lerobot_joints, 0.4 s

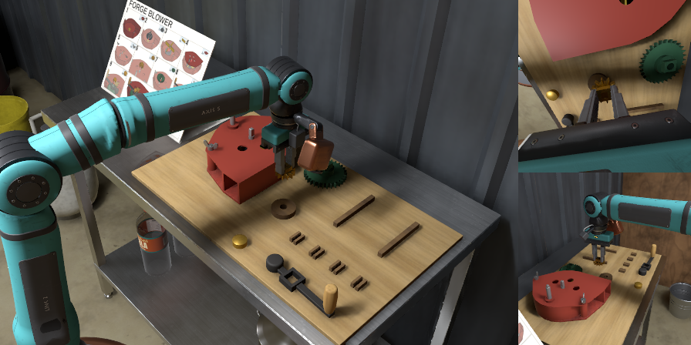R joints 2 0 92 0 87 76, 661 -21 128, 0 -1 -100, 98 20 0, 22. Base. Camera 47 -880 959, 42 66 -63, 84 -54 0
{"j1.pos": 1.9, "j2.pos": 0.3, "j3.pos": 92.4, "j4.pos": -0.5, "j5.pos": 87.3, "j6.pos": 76.5, "grip.pos": 20, "forward.pos": 0.0, "left.pos": 0.0, "turn_left.pos": 0.0}

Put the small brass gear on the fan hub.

{"j1.pos": -8.9, "j2.pos": 2.6, "j3.pos": 87.9, "j4.pos": -0.1, "j5.pos": 89.3, "j6.pos": 87.7, "grip.pos": 0, "forward.pos": 0.0, "left.pos": 0.0, "turn_left.pos": 0.0}
